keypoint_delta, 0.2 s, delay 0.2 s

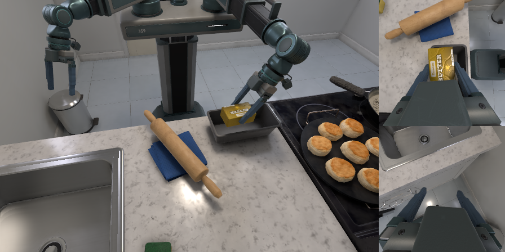R -452 475 573, -16 87 -47, -95 -1 31, 80. L 173 478 470, -46 88 -14, -29 0 96, 61. Camera 607, 2 76 65, 100 -2 0

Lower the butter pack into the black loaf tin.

R500500500 L533500527504500505492501511
